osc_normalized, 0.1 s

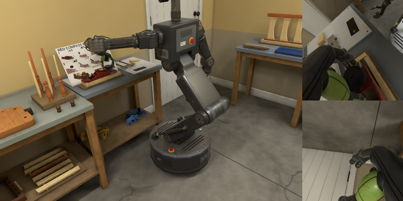R 181 -361 435, 81 -59 4, 15 13 -98, 70, tips 15 5 124, 24 89 125, 6 90 126, -10 40 66, -22 39 60. L 446 314 863, -2 1 -100, 5 100 1, 63, tips 16 -9 125, 24 -86 125, 6 -86 126, -10 -41 59, -22 -41 53. Base. Camera -1034 1173 1443, 67 -57 -48, -68 -73 -7

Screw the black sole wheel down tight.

[-0.002, 0.001, 0.001, 0.000, 0.000, 0.000, -0.45, 0.000, 0.000, 0.000, 0.000, 0.000, 0.000, 0.000, 0.000, 0.000, 0.000, 0.000, 0.000, 0.000, 0.000, 0.000, -0.002, -0.002, -0.001, 0.004, 0.006, 0.281, -0.27, -0.004, -0.009, 0.000, 0.000, 0.000, 0.000, 0.000, 0.000, 0.000, 0.001, 0.006, 0.013, 0.003, 0.002, 0.008, 0.000, 0.000, 0.000]
